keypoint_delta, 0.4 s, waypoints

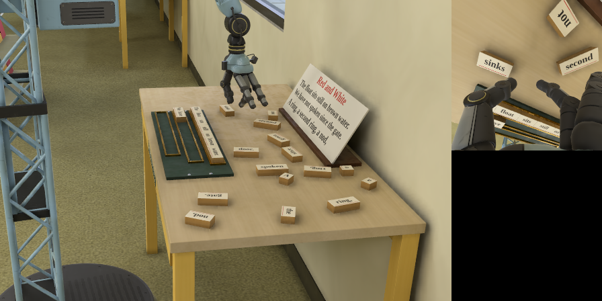R 53 676 2152, 1 100 -3, 64 -3 -77, 39, tips 0 -32 176, 30 122 160, 0 30 178, -30 124 157. Base. Camera 754, 1 38 93, 100 -2 0

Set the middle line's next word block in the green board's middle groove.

R616515523531501507466500489t500500500i500504496m500499500r500500500 B500500500
